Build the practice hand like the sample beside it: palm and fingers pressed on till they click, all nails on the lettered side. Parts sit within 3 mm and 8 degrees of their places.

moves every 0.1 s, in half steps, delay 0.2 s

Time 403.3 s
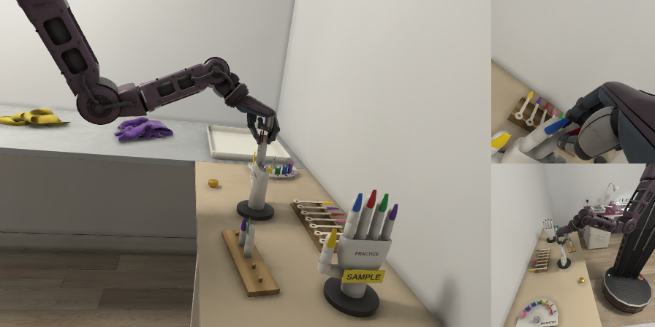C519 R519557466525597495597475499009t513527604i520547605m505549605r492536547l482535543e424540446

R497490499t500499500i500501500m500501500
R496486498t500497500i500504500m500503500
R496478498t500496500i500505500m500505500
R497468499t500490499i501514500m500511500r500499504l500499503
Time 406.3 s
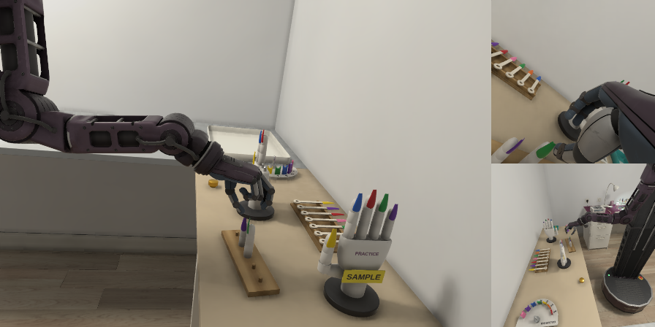C519 R512574407536593501593464502031t513518604i520561605m506561605r492534556l482533550e408544406

R501516502
R501532502
R501544502
R499544503
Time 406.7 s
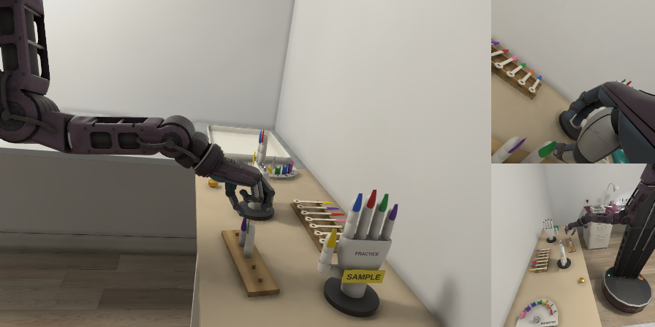C519 R513577407536593501593464502031t513518604i520561605m506561605r492534556l482533550e408544406

R498538504
R497528502
R498516501
hold
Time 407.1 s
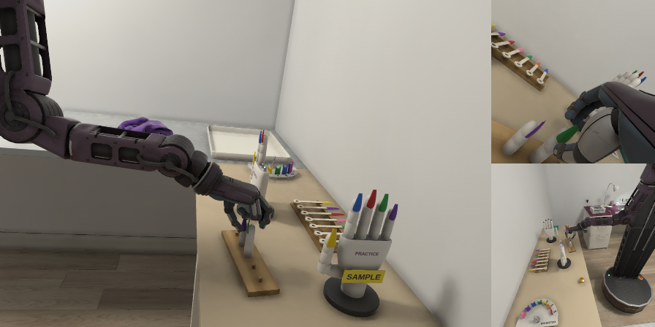C519 R513585407536593501593464502031t513518604i520561605m506561605r492534556l482533550e409544407

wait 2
Rt500505500i500496500m500496500
hold
Rt500505500i500496500m500496500
Rt500504500i500496500m500496500
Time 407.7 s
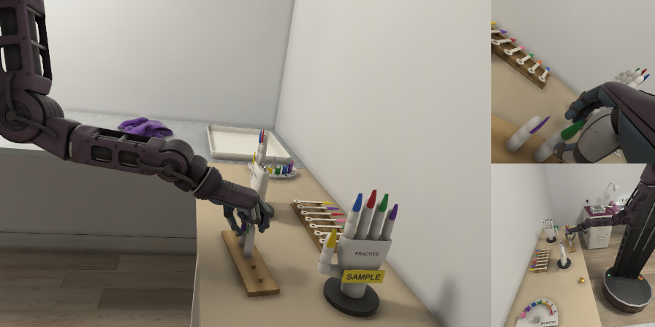C519 R513587407536593501593464502029t513519605i520560605m506560605r492534556l482533550e409544407

Rt500504500i500496500m500496500
Rt500504500i500496500m500496500
Rt499504500i500496500m500496500
Rt499504500i500496500m500496500
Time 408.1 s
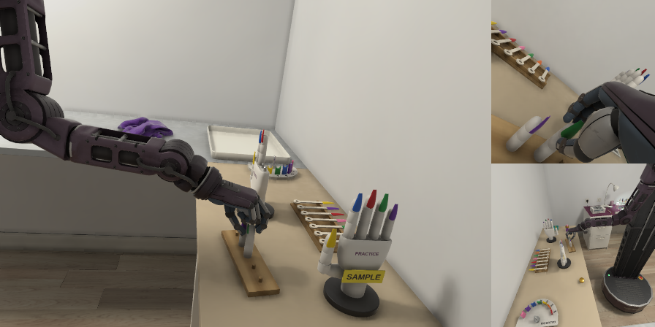C519 R513587407536593501593464502018t513525605i520554605m506555605r492534556l482533550e409544407

Rt499500500i500496500m499500500
Ri500495500m500501500
Rt501506498i499499499m500497499
Rt501512496i499498498m500494498r500500498l500500498
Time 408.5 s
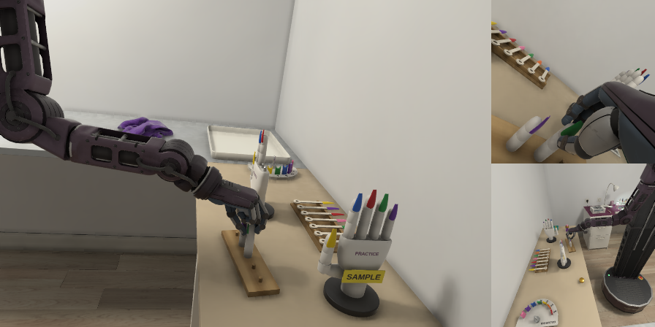C519 R513587407536593501593464502013t512527605i520550605m505552605r492534556l482533550e409544407

hold
Rt501510497i499497499r500500497l501500498
Rl501500498
Rt501509498r500500498
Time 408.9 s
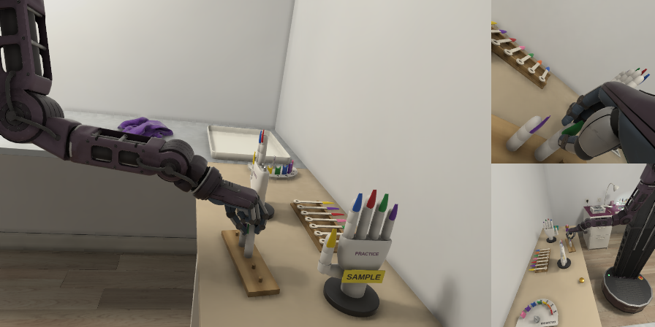C519 R513587407536593501593464502010t513529604i520550604m505552605r492534554l482533548e409544407

Rr500500498l500500498
hold
Rr500500498l500500498
hold
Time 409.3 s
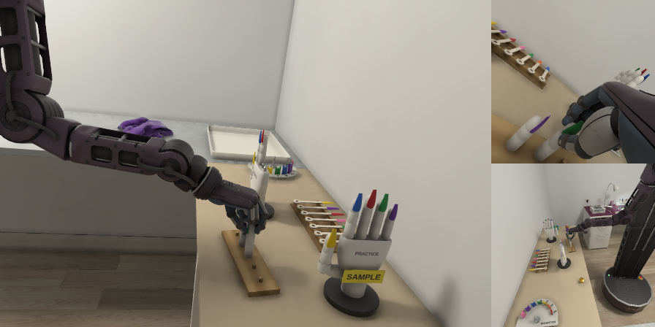C519 R513587407536593501593464502010t513529604i520550605m505552605r492533551l483533546e409544407

R499490503r500500498l500501498
R499476503
R498460504502498499500
R499446506t500509497r500501499l500501499
R499434517500494500500
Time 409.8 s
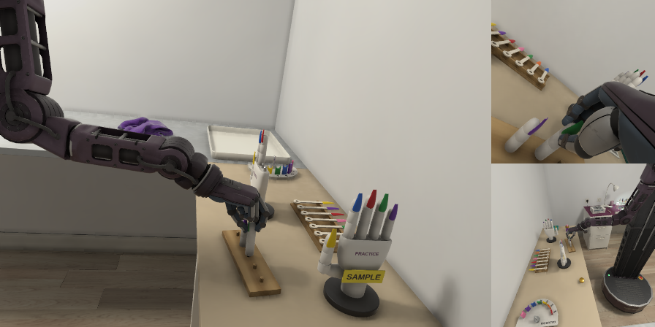C519 R513585407536593501593464502010t513529604i520550605m505552605r492533549l482534544e409544407

R502426534498492501500
R505426553499490503500e519500516
R506430571499488503500r499501499
R507436585499486503500
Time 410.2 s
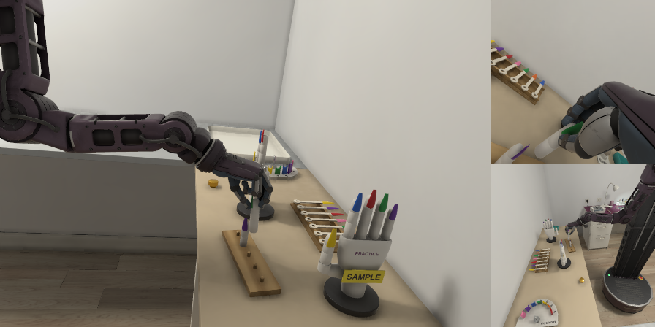C519 R513572411536593502593464506010t513529604i520550605m505552605r492534548l482535543e409543405

R509444591499484503500
R509450595499484503500
R509456595499484503500
R510458597501486502500r500501499
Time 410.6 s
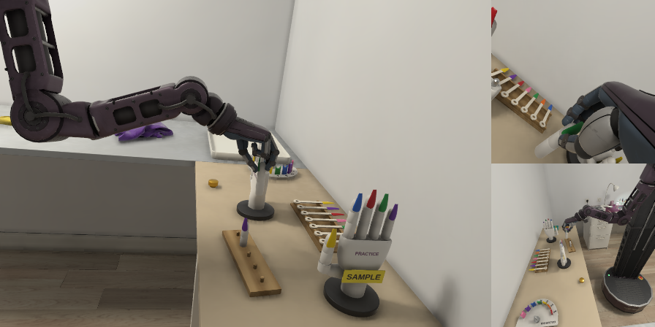C519 R515558427533594505593466515010t513529604i520550605m505552605r491535547l482535543e415543411

R510464593499488503500m500494498
R507474585499488503500
R506486571501492502500r500501500
R503500555501494502500
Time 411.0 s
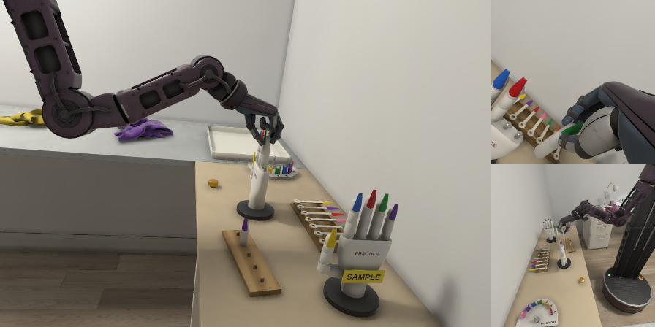C519 R518550447531595508592468524010t513529604i520550605m505552605r491536547l482535543e424542419

R501514537
R499518517500498500500
R499512506
hold
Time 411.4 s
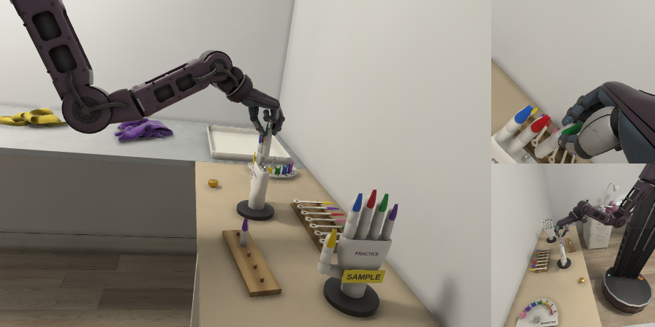C519 R519550459529595509591470529010t513529604i520550605m505552605r491536547l482535543e428541425

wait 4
R497498499
hold
hold
hold
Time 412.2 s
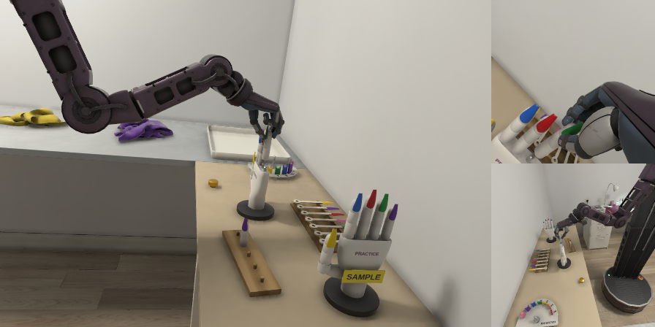C519 R519551459529595510591469529010t513529604i520550605m505552605r491536547l482535543e427541426

R498500501
R498502504497500499500
R497502507494502499500
R495504508493502500500
R497504507496502500500t499508497i500497499m499494497
R498506504
